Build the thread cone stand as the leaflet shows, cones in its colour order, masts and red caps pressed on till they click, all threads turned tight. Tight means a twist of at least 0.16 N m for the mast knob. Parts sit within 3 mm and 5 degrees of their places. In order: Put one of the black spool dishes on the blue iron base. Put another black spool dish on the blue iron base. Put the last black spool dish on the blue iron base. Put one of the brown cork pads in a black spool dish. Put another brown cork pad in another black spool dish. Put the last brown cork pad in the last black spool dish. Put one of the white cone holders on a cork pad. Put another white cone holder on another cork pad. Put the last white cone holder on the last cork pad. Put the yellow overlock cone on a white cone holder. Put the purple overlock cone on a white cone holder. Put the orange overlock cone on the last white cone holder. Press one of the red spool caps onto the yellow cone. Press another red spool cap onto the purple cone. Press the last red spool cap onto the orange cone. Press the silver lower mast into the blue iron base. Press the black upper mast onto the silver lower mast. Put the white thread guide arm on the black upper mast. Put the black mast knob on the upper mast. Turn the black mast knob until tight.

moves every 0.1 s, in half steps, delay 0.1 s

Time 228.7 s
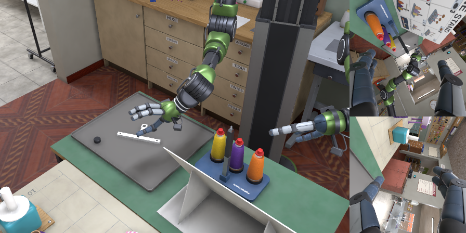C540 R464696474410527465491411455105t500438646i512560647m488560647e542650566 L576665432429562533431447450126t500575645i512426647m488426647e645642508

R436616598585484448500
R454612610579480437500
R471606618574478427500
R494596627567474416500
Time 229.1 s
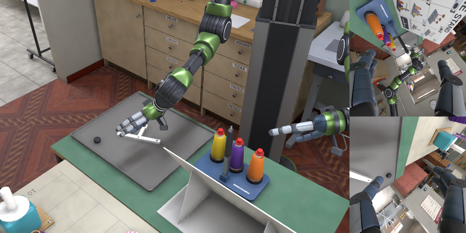C540 R455716491429567478475447419105t500438646i512560647m488560647e534647561 L576665432429562533431447450126t500575645i512426647m488426647e645642508

R513584631558474405500
R530566627545474400500
R539550616533478404500
R538536586522484423500
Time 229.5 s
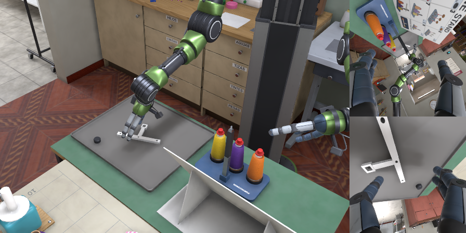C540 R461730514483599496471492405105t500438646i512560647m488560647e523644558 L576665432429562533431447450126t500575645i512426647m488426647e645642508

R526526555512490448500
R515516526
R508506513503498490500
hold
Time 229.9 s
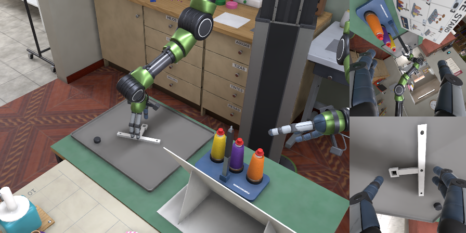C540 R464733519500600500474500404105t500438646i512560647m488560647e517641556 L576665432429562533431447450126t500575645i512426647m488426647e645642508

hold
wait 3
R502498500
hold
hold
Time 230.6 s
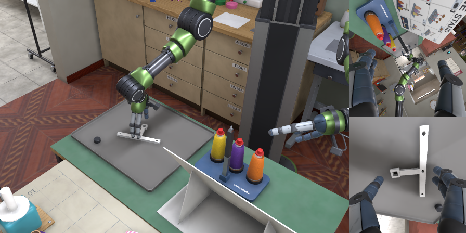C540 R464733519500600500474500404105t500438646i512560647m488560647e517641556 L576665432429562533431447450126t500575645i512426647m488426647e645642508

R502504500
R502512500
R502524498
R502534500500498500500
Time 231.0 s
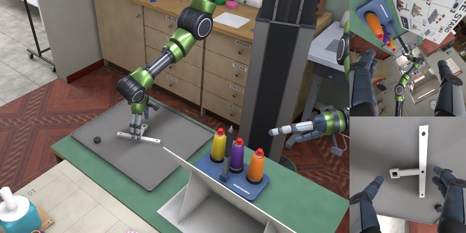C540 R464735519500600500474500404105t500438646i512560647m488560647e515640555 L576665432429562533431447450126t500575645i512426647m488426647e645642508

R502532500
R502526500
hold
hold
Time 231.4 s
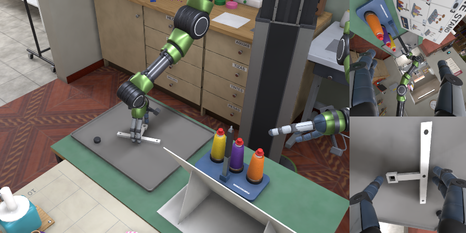C540 R464740518500600500474500403105t500438646i512560647m488560647e512638552 L576665432429562533431447450126t500575645i512426647m488426647e645642508

hold
hold
hold
Rt500504500i500497500m500496500
Rt500505500i500496500m500495500
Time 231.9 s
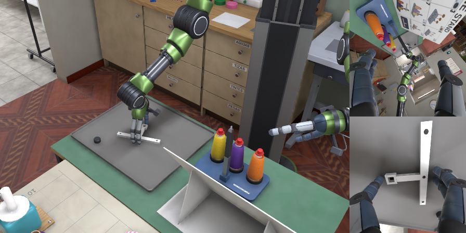C540 R464740518500600499474499403103t500440645i512559647m488559647e512638552 L576665432429562533431447450126t500575645i512426647m488426647e645642507

Rt500505500
Rt500505500i500495500m500495500
Rt500505500i500495500m500495500
Rt500506500i500495500m500494500
Rt500506500i500494500m500494500
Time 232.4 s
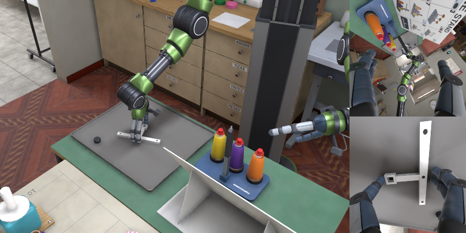C540 R464740518500600499474499403094t500444645i512556646m488555646e512637552 L576665432429562533431447450126t500575645i512426647m488426647e645642508

Rt500506500i500494500m500494500
Rt500506500i500494500m500494500
Rt500506501i500494501m500494501
Rt500501501i500494501m500498501
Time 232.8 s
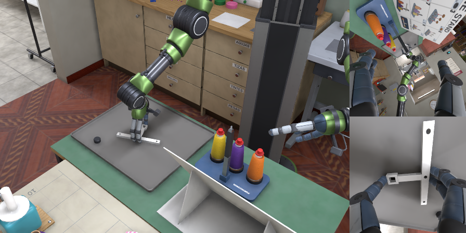C540 R464740518500600500474500403085t500449645i512552646m488551646e512637552 L576665432429562533431447450126t500575645i512426647m488426647e645642508

Ri500494501
Rt500506500i500495500m500495500
R505502506t500521499i500486500m500485500
Rt500533495i500476499m500475499
Rt500537494i500472498m500471498
R505500506t500536493i500470497m500469497
R502490504i500469497m500468497
R502476504
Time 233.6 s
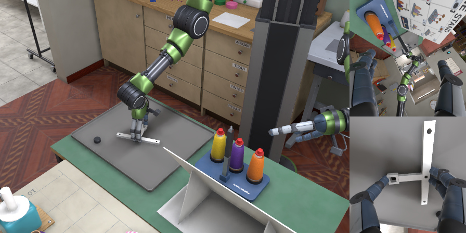C540 R464740518500600500474500403083t500452645i512552646m488552646e513638552 L576665432429562533431447450126t500575645i512426647m488426647e645642508

R500450502
R500428500498500502500
R495414494496498504500
R490410485493494507500
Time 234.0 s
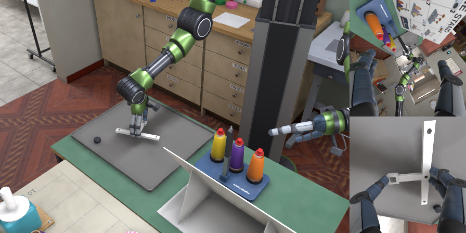C540 R463728518499600499475498403083t500452645i512552646m488551646e518642557 L576665432429562533431447450126t500575645i512426647m488426647e645642508

R492410467487482508500
R504412445483470506500
R528414422480452502500
R549412402480438498500
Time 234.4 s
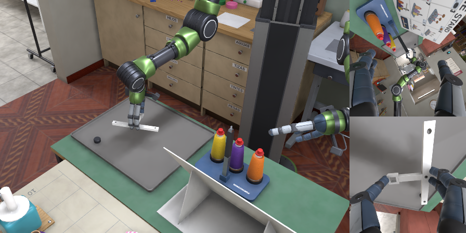C540 R464714508497599489493488401083t500452645i512552646m488551646e523644559 L576665432429562533431447450126t500575645i512426647m488426647e645642507

R571412395481426494500
R583412394483420494500
R594412401485418494500
R600412406487414493500
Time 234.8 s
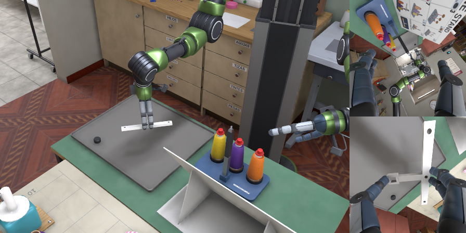C540 R477700490507598481536479409083t500452645i512552646m488551646e528645557 L576665432429562533431447450126t500575645i512426647m488426647e645642508

R607414412487412495500
R613416417489408495500
R620420424490404499500
R627424429490398501500
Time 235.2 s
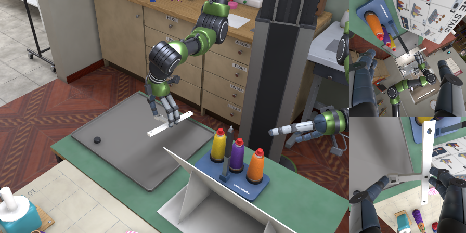C540 R496686476519597482576474441083t500452645i512552646m488551646e533645554 L576665432429562533431447450126t500575645i512426647m488426647e645642508

R634432439492392505500
R639438446493388509500
R642448456496386515500
R641456464494384519500
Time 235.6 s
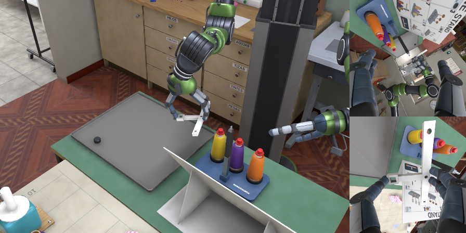C540 R519677467522597493598478499083t500452645i512552646m488551646e540645551 L576665432429562533431447450126t500575645i512426647m488426647e645642508

R638466472494384523500
R632474479495386525500
R623484486495394527500
R608490492495406527500
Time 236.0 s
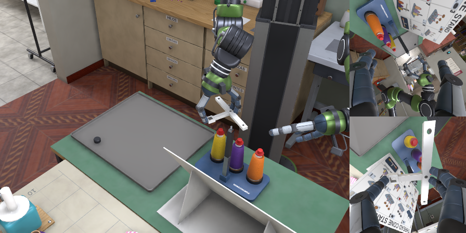C540 R538673463511599501585491552083t500452645i512552646m488551646e548646553 L577665432429562533431447450126t500575645i512426647m488426647e645642508

R578498495494432521500
R546504499496458515500
R520506502497480506500
hold
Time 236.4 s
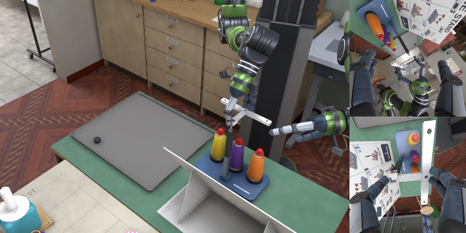C540 R548673462499600500564500577083t500452645i512552646m488551646e552647557 L577665432429562533431447450126t500575645i512426647m488426647e645642508

hold
hold
hold
hold
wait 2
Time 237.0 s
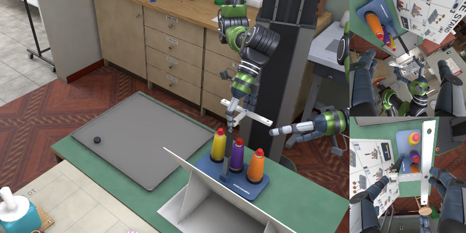C540 R548674462500600500564500577083t500452645i512552646m488551646e552647557 L577665432429562533431447450126t500575645i512426647m488426647e645642508

hold
R498500504
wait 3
R498498502
R496500502502500498500
R494504501
R494512501502500496500
